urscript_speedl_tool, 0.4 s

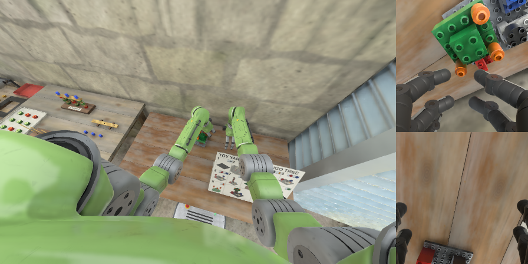R 203 787 445, 0 100 0, -2 0 -100, 126, tips 19 -74 147, 18 74 146, -18 74 147, -18 -74 146. L 71 764 487, 24 95 22, -63 -2 78, 26, tips 19 21 146, 18 -21 146, -18 -17 145, -18 17 145. Base. Camera 893, 0 85 53, 100 0 0

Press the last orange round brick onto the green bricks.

speedl(in_tool([0.000, 0.000, 0.000, 0.00, 0.00, 0.00]), a=5) # right
rq_move(0) # right
set_thumb([0.000, 0.000, 0.000]) # right
set_index([0.000, 0.000, 0.000]) # right
set_middle([0.000, 0.000, 0.000]) # right
set_ring([0.000, 0.000, 0.000]) # right
speedl(in_tool([-0.066, 0.048, -0.219, 0.08, 0.41, 0.64]), a=5) # left
rq_move(94) # left
set_thumb([0.000, 0.056, 0.001]) # left
set_index([0.000, -0.056, 0.000]) # left
set_middle([0.000, -0.061, 0.001]) # left
set_ring([0.000, 0.061, 0.001]) # left
set_base([0.000, 0.000, 0.000])
